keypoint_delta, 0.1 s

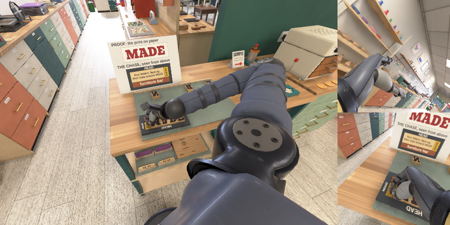R -101 495 401, -43 90 -11, -27 -1 96, 0, tips 16 39 123, 16 56 125, 6 44 74, -10 40 66, -21 39 59. L -530 221 45, -41 -14 90, 84 33 44, 96, tips 15 12 123, 21 -106 124, 4 -106 125, -13 -107 122, -28 -104 102. Base. Head -49 47. Camera 543, 0 73 68, 100 0 0

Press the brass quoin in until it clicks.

R499515501504500493501500503t498493502i499505501m500500500r500501499l500500500 L499501502500500500500500500 E501500
